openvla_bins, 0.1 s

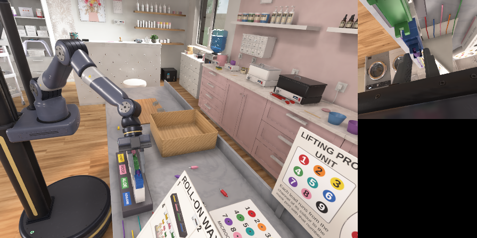R -142 180 654, 17 97 -15, 93 -11 34, 24. Base. Camera 645, 7 -88 -47

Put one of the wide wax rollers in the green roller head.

128 120 125 128 128 128 55 128 128 128
